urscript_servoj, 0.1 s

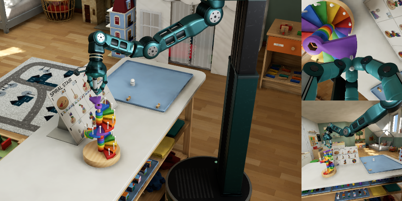R joints -21 62 54 32 -96 126, 618 266 329, 1 -5 -100, -10 -99 5, 0, tips 0 -8 151, 7 4 152, -5 3 152. Torso joints 704. Base. Camera 441 1986 1327, -3 -85 -52, -100 4 1
servoj([-0.3746, 1.0892, 0.9495, 0.5621, -1.6779, 2.2027])
rq_move(255)
set_thumb([0.000, -0.008, 0.151])
set_index([0.007, 0.004, 0.152])
set_middle([-0.005, 0.003, 0.152])
set_torso([0.704])
set_base([0.000, 0.000, 0.0000])

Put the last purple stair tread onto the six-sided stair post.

servoj([-0.3746, 1.0733, 0.9422, 0.5612, -1.6575, 2.1896])
set_thumb([0.000, 0.003, 0.145])
set_index([-0.007, -0.008, 0.142])
set_middle([0.008, -0.006, 0.143])
set_base([0.000, 0.000, 0.0004])
